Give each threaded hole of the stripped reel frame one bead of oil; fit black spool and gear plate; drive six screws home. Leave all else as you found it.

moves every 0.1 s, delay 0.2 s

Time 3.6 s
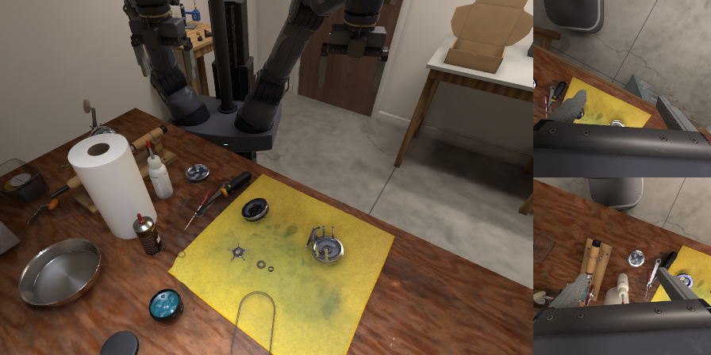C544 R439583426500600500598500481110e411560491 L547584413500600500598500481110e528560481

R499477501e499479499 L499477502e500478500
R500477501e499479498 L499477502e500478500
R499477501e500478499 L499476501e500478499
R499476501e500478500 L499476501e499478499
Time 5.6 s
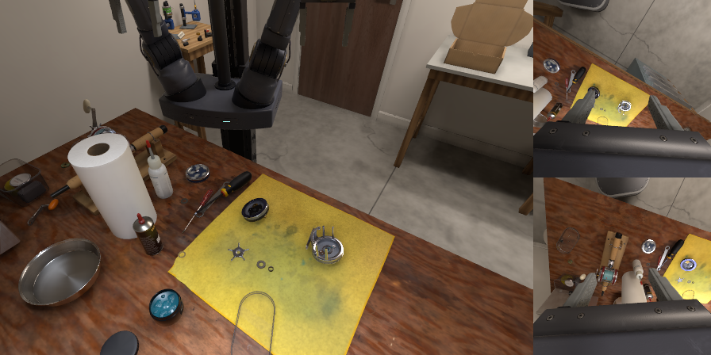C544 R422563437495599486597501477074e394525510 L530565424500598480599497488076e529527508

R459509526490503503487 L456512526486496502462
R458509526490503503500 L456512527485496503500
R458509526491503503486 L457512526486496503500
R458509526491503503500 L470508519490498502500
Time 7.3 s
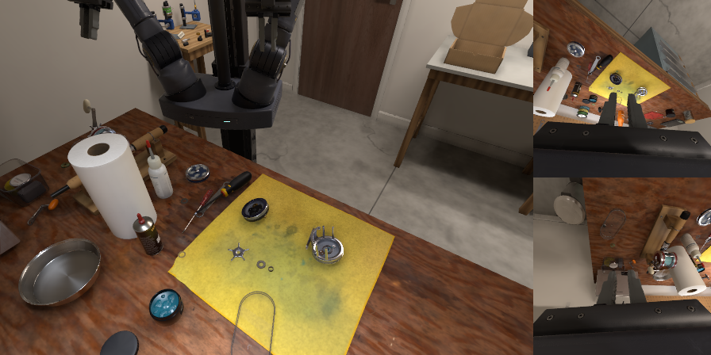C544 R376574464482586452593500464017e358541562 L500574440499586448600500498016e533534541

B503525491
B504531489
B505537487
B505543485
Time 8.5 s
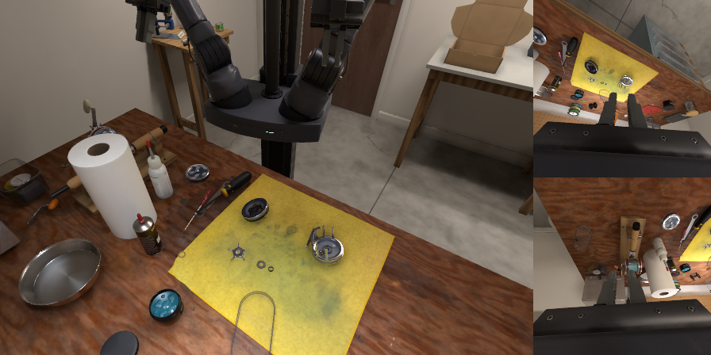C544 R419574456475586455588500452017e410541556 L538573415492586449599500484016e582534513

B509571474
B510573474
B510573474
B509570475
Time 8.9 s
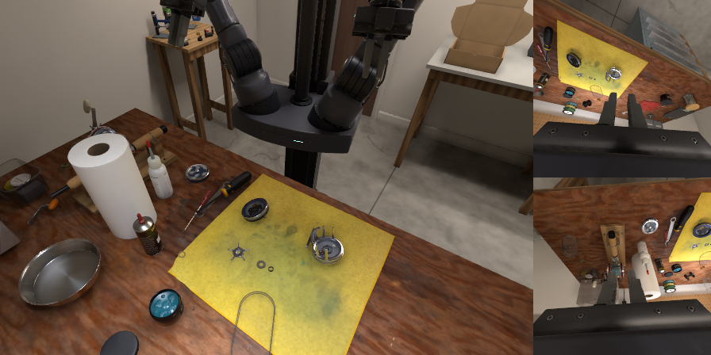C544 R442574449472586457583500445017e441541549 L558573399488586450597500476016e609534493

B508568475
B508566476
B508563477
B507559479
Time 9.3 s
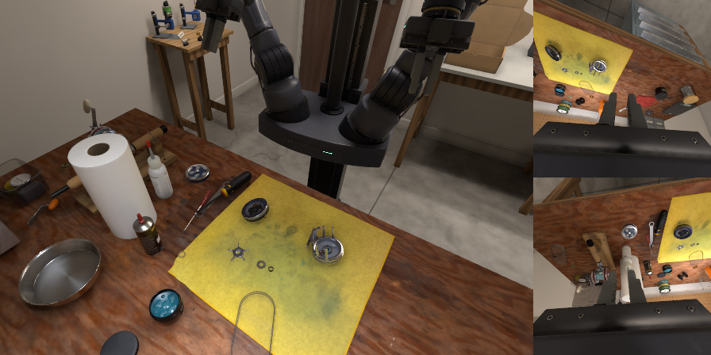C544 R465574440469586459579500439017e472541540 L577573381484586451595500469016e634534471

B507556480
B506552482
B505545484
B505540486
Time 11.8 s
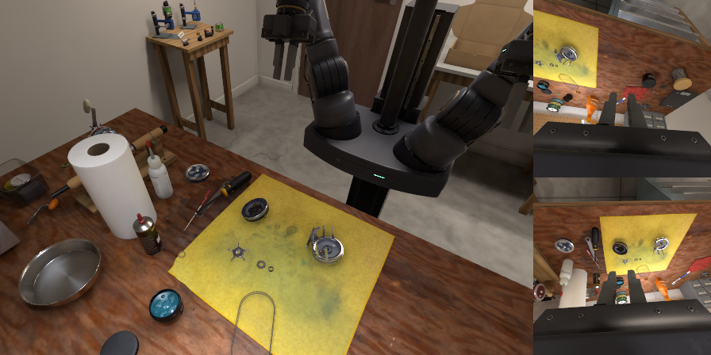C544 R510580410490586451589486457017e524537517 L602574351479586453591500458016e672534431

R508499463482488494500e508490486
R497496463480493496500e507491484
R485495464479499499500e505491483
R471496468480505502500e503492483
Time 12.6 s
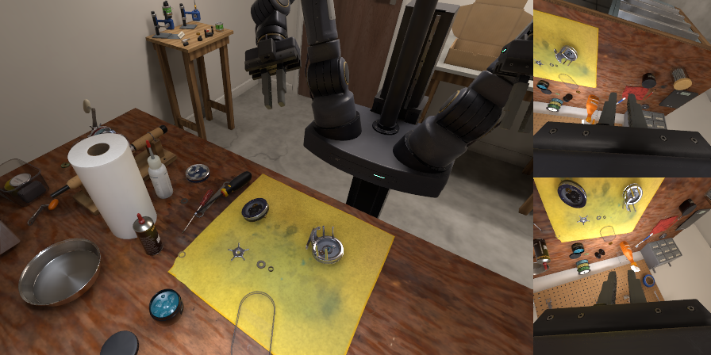C544 R501580382501553415593468481017e529529503 L602574351479586453591500458016e672534431

R434522516500523509500e495497485
R439527524504522509500e494498487
R445531531508521508500e494499488
R454531535510520505500
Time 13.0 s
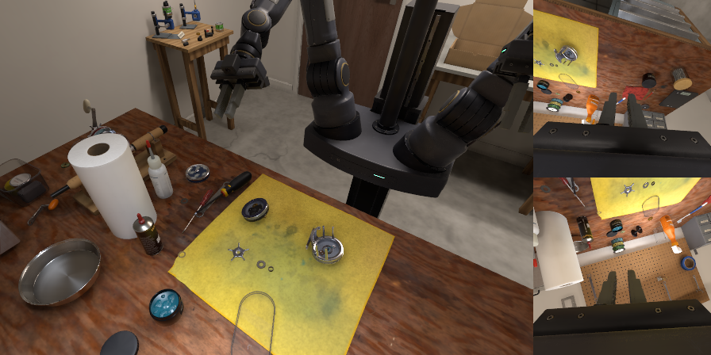C544 R473588385468546417587479455017e527527496 L602574351478586453591500458016e672534431

R462529536511518504500
R472526533511514502500
R481522528510510501500
R488516521507507500500
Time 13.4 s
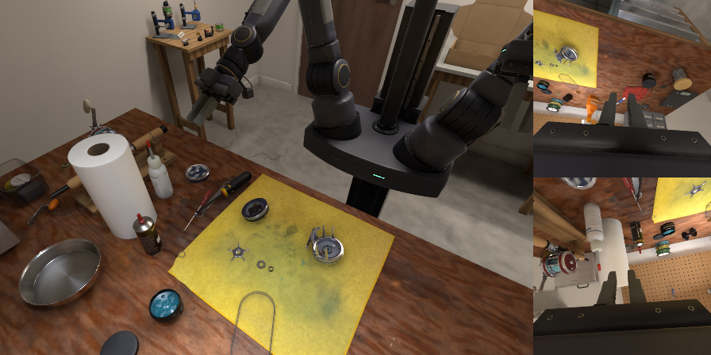C544 R455601399444554437572493431017e525527491 L602574351479586453591500458016e672534431

R494509512504505500500
R498503505
hold
hold
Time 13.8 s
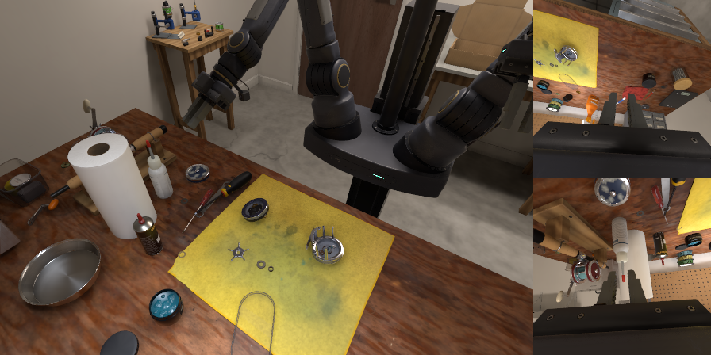C544 R450607407438559448565500424017e523527490 L602574351479586453591500458016e672534431

hold
hold
R501499500
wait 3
R492511494500500500530
R484524487
R480532482500500500540e463511473
R477535480500500500540
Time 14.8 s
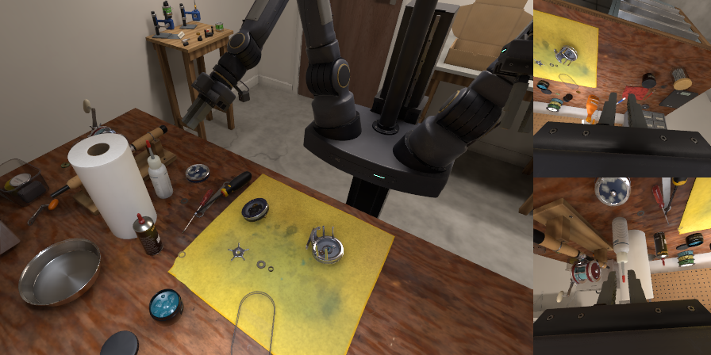C544 R449609406438559448565500424017e521527488 L602573351478586453591500458016e672534431

R479532483499500500540
R489518489499500500539
hold
R501498501
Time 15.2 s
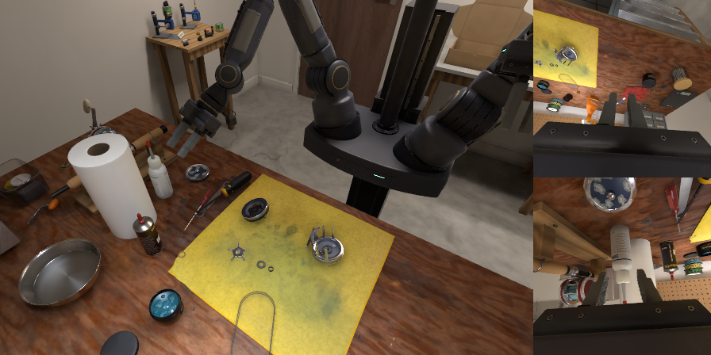C544 R439623398439559447565500424052e505534476 L602574351479586453591500458016e672534431

hold
hold
hold
R493507494
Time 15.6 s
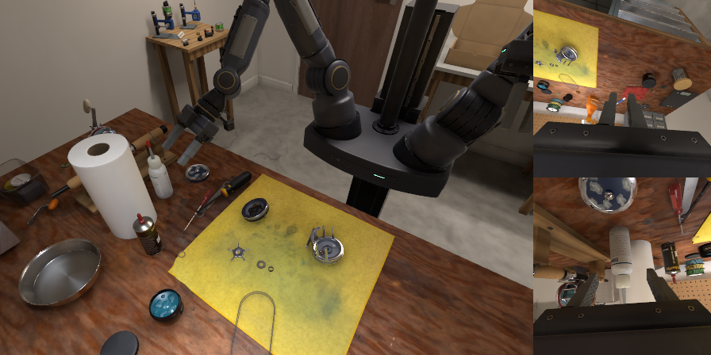C544 R438624397438559447565500424077e503535476 L602574351479586453591500458016e672534431

R485515488
R482518486
R483515486
R485514486
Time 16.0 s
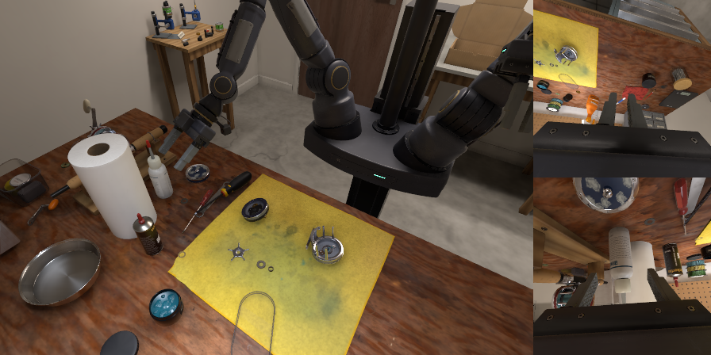C544 R435628394439559447565500424077e499538473 L602574351479586453591500458016e672534431

R486513488
R491508493
hold
hold
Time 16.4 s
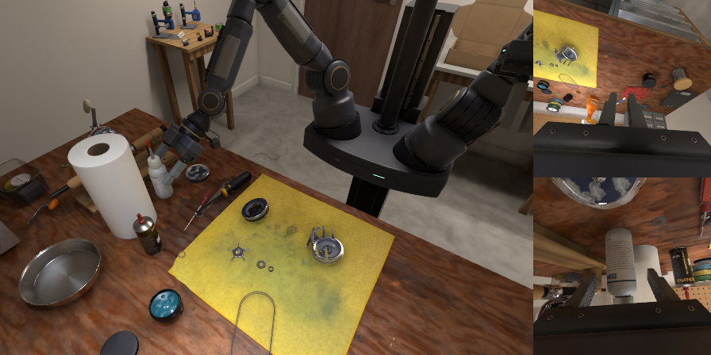C544 R428635388439559447565500424077e491544467 L602574351479586453591500458016e672534431

hold
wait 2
R501499500500500500495
hold
hold
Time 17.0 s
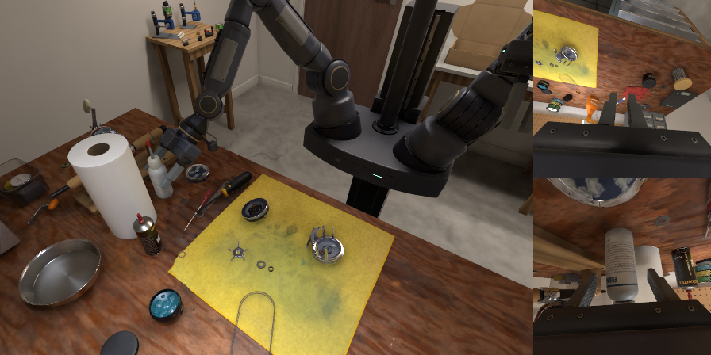C544 R427635388439559447565500424077e491545466 L602574351479586453591500458016e672534431

hold
hold
R501499501500500500495
hold
R501499501500500500495
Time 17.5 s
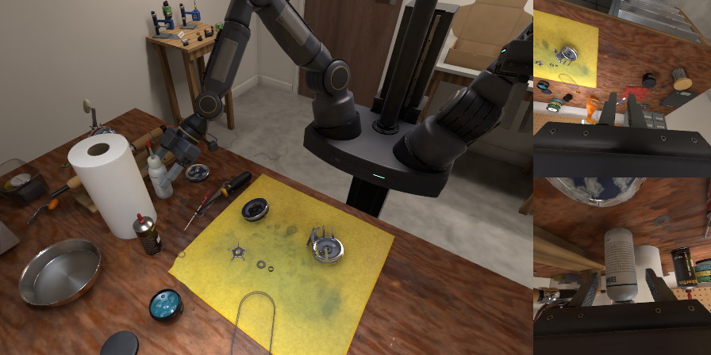C544 R427635388439559447565500424072e491545466 L602574351479586453591500458016e672534431

hold
R501499501500500501495
hold
R501500501500500500495
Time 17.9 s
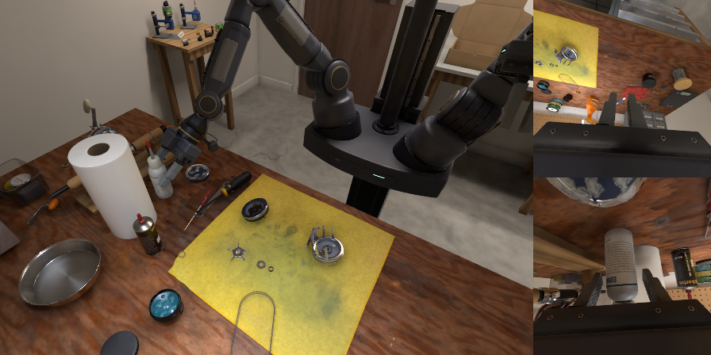C544 R427635388439559448565500424062e491545466 L602574351479586453591500458016e672534431

hold
R501499500500500500495
hold
R500499501500500500495
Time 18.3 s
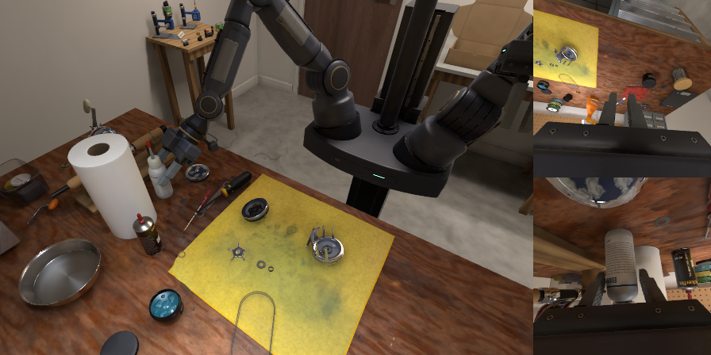C544 R427636388438559448565500424052e491545466 L602574351479586453591500458016e672534431

R500499501
R501499501500500500495
hold
R501499501500500500495
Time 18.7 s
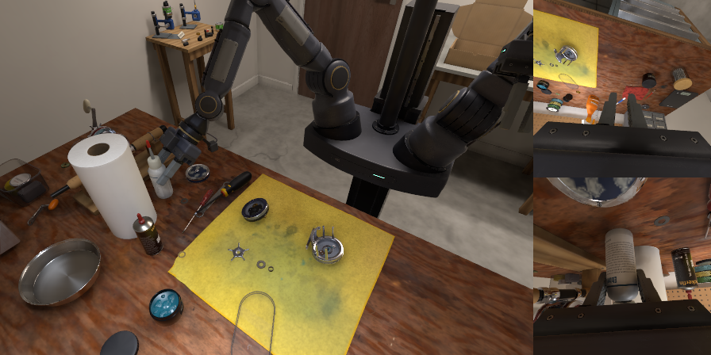C544 R427636388438559448565500424043e491545466 L602574351479586453591500458016e672534431

hold
R501499501500500500504
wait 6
R501486501 L493501500504495509500
R501472502 L485502498508491517500
R503458504 L482502497510489520500
R505454505 L483501498510489519503
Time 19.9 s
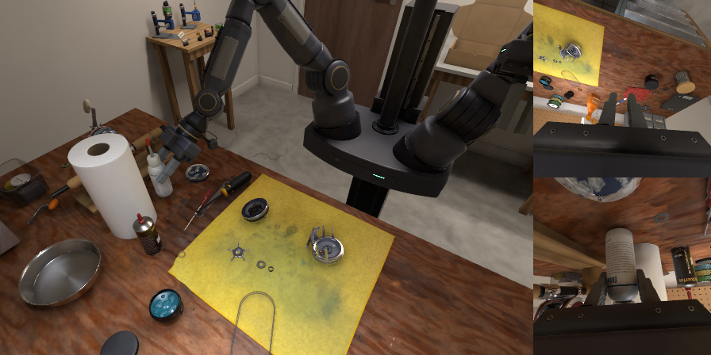C544 R427632388439559448565500424042e492544466 L599574351473585455592510463016e672534431

R507460503500499500500e534479497 L486501499508492515500
R509471500500498500500 L490501500506495511500
R509478500 L492501500506495509500
R510478500500499500500 L493500500506495508500
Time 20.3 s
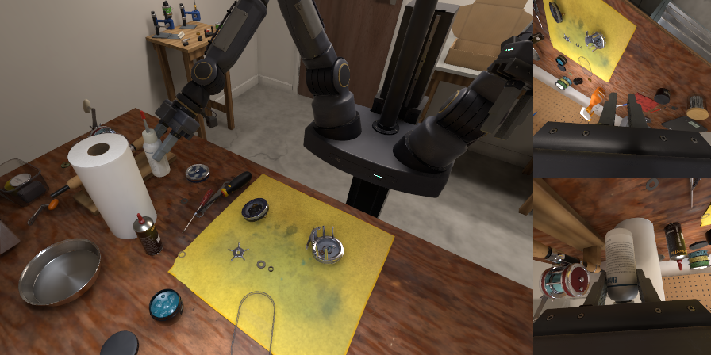C544 R429615389439559447566500425042e506534465 L593575350458582462591536479016e671533429

R518479495501496500500 L491500499507495510500
R534484487501492500500 L486501498510493514500
R546491481501490499500 L483501499513491516500
R552498477501488499500 L482501499515491517500
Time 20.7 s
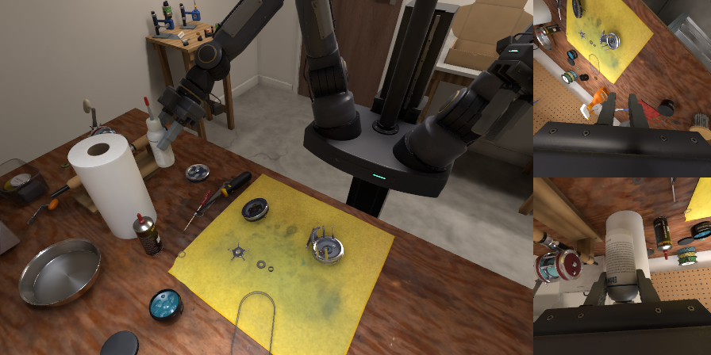C544 R436607387442560444570500428042e520528459 L588575349449580467586550490019e670532427

R553502475501487499500 L482501499516491517503
R553504475501487499500 L481501498517492517500
R552503476501487500500 L482500498518492516500
R553503475500487500500 L482500499518493515500
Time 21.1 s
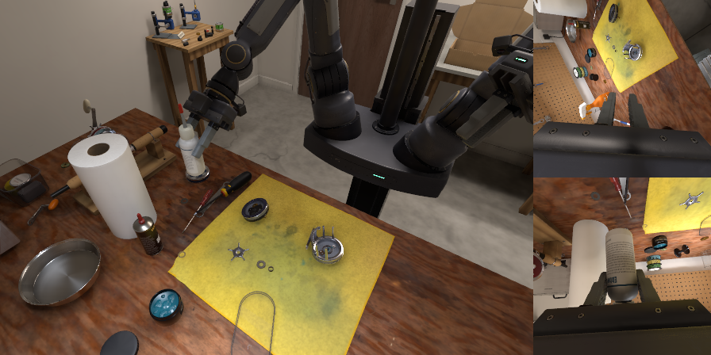C544 R458606377454561436581500442042e527526462 L580576348434572476570569515019e669531423

R554503475500487500500 L482500499519493515500
R552503476500488499500 L482500499520494514500
R553503476499487499500 L482500499521495514500
R553503476499487500500 L483500499520495513500
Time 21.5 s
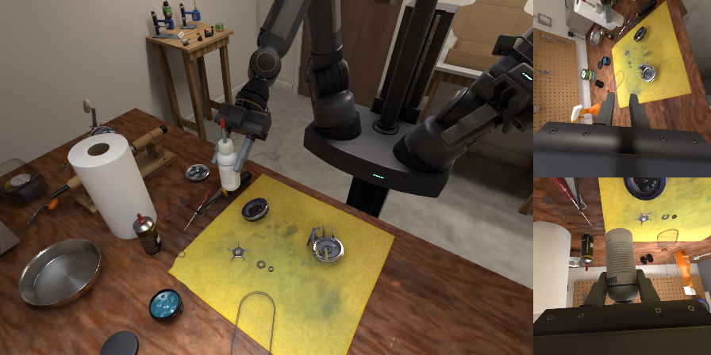C544 R480608366467562429591501458042e529525463 L572577347421561487551575543022e666529417

R551502477499487500500 L483500499521496512503
R553502476498487500500 L483500499522497511500
R553502476498487500500 L483499498522497511500
R553502477498488500500 L483499499522498511500
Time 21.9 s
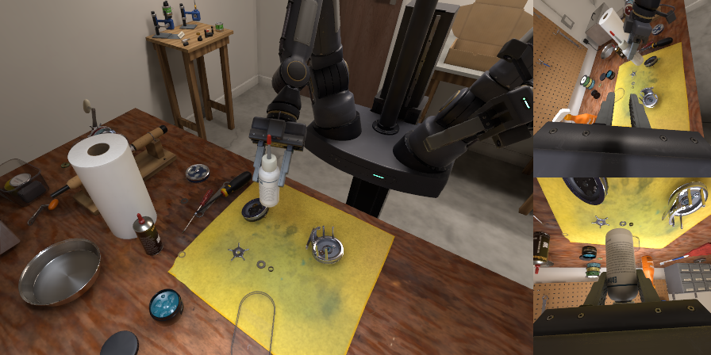C544 R503610355481561423597500476042e528525461 L564577346412547499534565568022e661528409

R544501481498490501500 L483499500523499510500
R521500491 L484500499523500509500
R504499499500498500500 L483500499523501508500
L482500500522502507500
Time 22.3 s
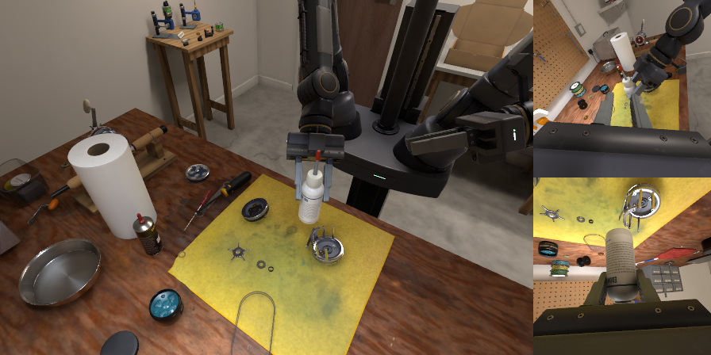C544 R523611346493559420600501491042e526527455 L557577345406532510524542587025e654527399

L480501501522503507500
L478503501521503506500
L473508503517502505500
L464514508510501503500
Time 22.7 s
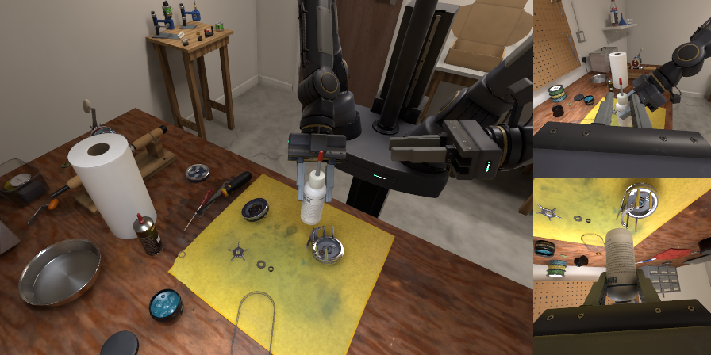C544 R523611346493559420600500492042e526528454 L548578344404516522524513596025e646529388

L466515510505500502500
L482508506502500501500
hold
L501499501
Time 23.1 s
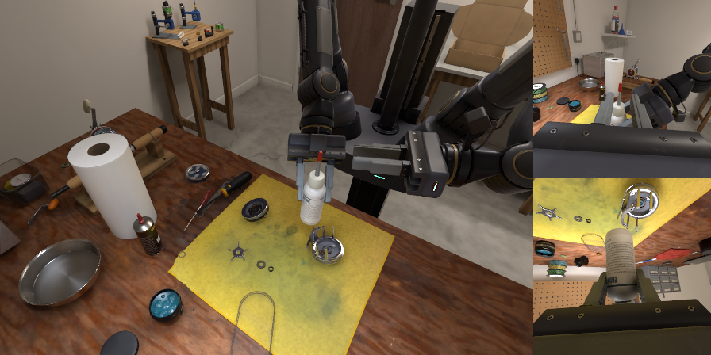C544 R523611346493559420600500492042e526528454 L535583347404509525525500597025e636532378

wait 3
L500499502
R500500501
hold
L501499501
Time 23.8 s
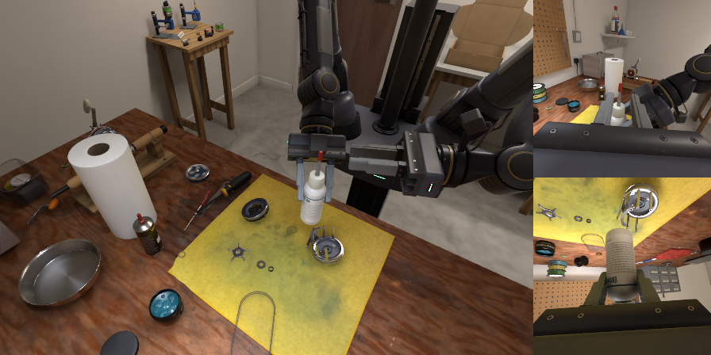C544 R523611346493559420600500492042e526528454 L535583347404509525525500597025e636532378

hold
L500499501
L492500503
L483501505500500500496
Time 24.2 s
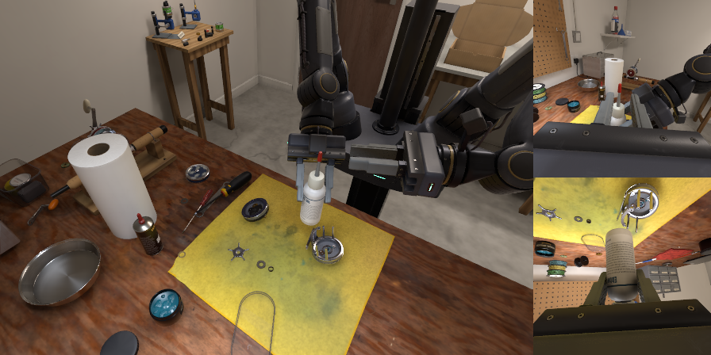C544 R523611346493559420600500492042e525528454 L535583347404509525525500597025e636532378

L478502506
L478502506500500500493
L479502506
L480501505
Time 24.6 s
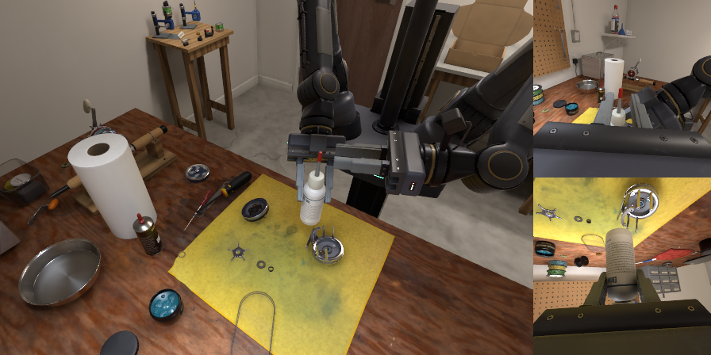C544 R522612346493559420600500492042e525528454 L528584348404509525526500597023e632533376

L487501504
L496500502
hold
hold
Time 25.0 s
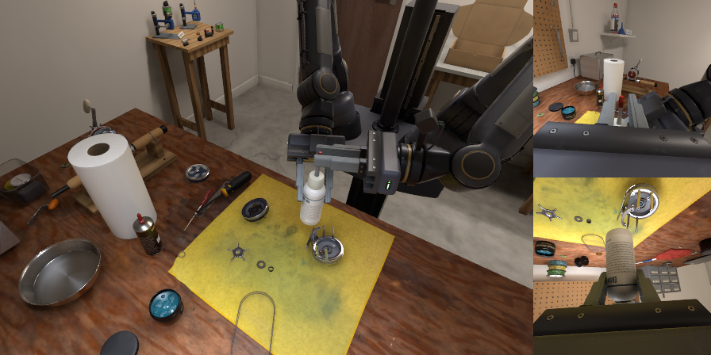C544 R522612346493559420600500492042e525528454 L521585350404509525526500597018e628534374

L500499501500500500482
hold
hold
hold
hold
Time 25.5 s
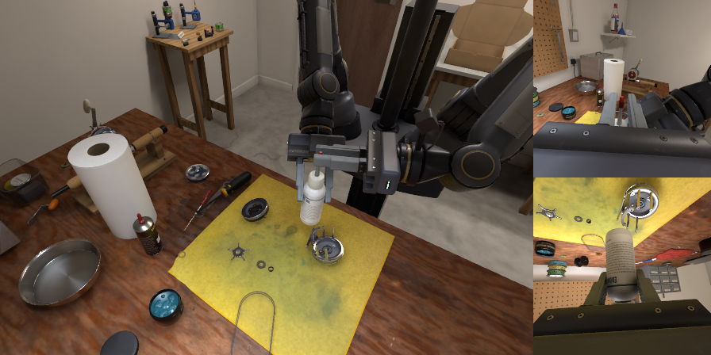C544 R523611346493559420600500492042e525528454 L520585349404509525525500597009e628534374

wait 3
L501496501
L501491501
L500486501
L502482501
